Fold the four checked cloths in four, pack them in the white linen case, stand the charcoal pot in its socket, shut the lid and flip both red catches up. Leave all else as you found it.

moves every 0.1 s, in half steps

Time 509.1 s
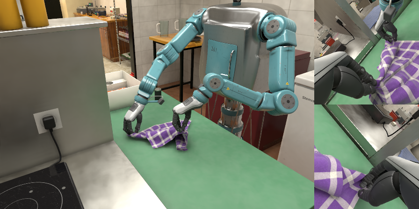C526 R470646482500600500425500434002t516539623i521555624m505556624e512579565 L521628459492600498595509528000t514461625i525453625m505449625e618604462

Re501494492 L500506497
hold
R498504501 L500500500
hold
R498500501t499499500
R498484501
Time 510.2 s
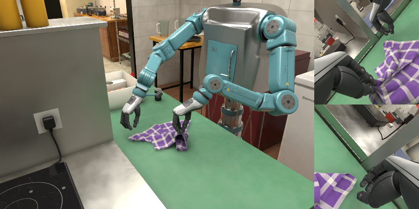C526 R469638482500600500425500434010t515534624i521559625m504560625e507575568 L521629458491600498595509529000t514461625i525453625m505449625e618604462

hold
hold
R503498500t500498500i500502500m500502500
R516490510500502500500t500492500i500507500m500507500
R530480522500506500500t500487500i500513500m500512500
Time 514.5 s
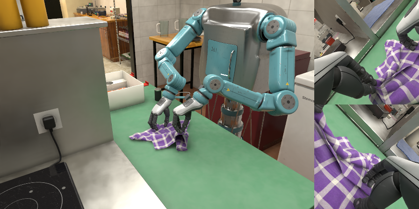C526 R501646494501600500417500445036t515520625i521571625m504570625e510589580 L521629458491600498595509529000t514461625i525453625m505449625e618604462

Rt500505500i500496501m500496501
R498508501t501506500i500495500m500495500
R500508503t500506500i500493500m500494500
Rt500506500i500493500m500495500
Rt500506500i500494500m500495500
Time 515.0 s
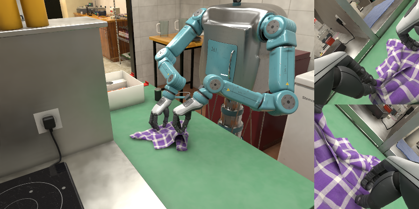C526 R501646494500600500417500445020t515528625i521563626m504563625e510589580 L521629458491600498595509529000t514461625i525453625m505449625e618604462

Rt500505500i500493500m500495500
Rt500506500i500493500m500495500
R500506503t500506500i500493500m500495500
Rt500506500i500492499m500495500
Rt500507499i500492498m500494499
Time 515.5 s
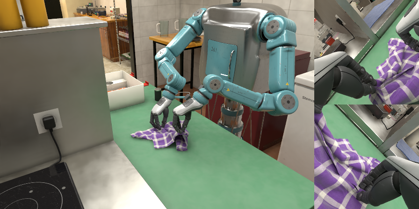C526 R500646494500600500417500445007t515534625i521555627m504556626e510589580 L521629458491600498595509529000t514461625i525453625m505449625e618604462

Rt500503499i500496499m500494500
Rm500494500
Rm500494500
Rt501508498i499495498m500499499
Rt501517495i499490496m500497497
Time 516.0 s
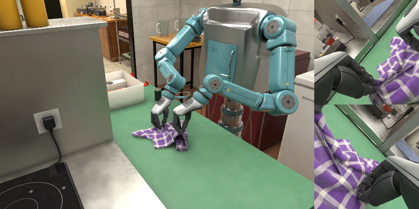C526 R500646494500600500417500445001t515534625i521551626m504549626e510589580 L521629458491600498595509529000t514461625i525453625m505449625e618604462

Rt502524492i499486494m500495496
Rt502524491i499485494
R500508503m501494497
Rm501493497
Rt502523491
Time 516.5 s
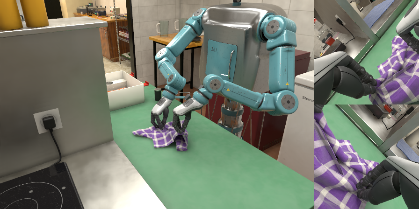C526 R501646494500600500417500445000t516538625i527548625m504549625e510589580 L521629458491600498595509529000t514461625i525453625m505449625e618604462

R498506501
hold
R500508503m501493497
Rt502524491
R500506503
Rm501493496
R498508501m501492496
hold
hold
R500506503
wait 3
R498508501
hold
hold
R498488504 L500498497500496500500
R496470508498500501500 L502494493500494500500
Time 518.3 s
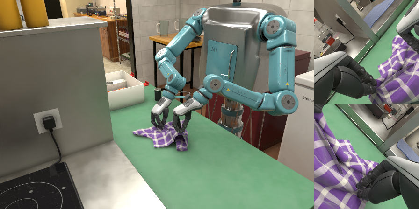C526 R501645494500600500417501445000t516539625i527548625m505549625e509589580 L521628458492600497595509530000t514461625i525453625m505449625e618604462

R495456507 L503488495500494500500
R498454507500500503500 L505486496499494498500
R497454505500498503500 L505484496499492498500
R497454505498498504500 L503482495500492500500
R497454505 L502480496
